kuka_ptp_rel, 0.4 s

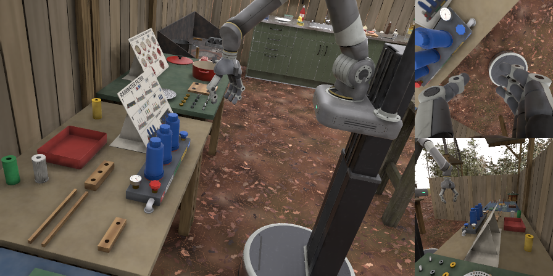R joints -25 26 -27 115 4 50 111, 539 15 290, 0 0 -100, -73 -69 0, 62, tips 0 -44 176, 30 41 178, 0 41 178, -30 41 178. Torso joints 931. Base. Camera 408 1335 813, 11 -87 -48, -97 -19 12

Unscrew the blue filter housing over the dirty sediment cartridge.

PTP_REL {A1 -12.97, A2 5.39, A3 -9.37, A4 -3.43, A5 7.67, A6 3.60, A7 40.19}
GRIP(61.7)
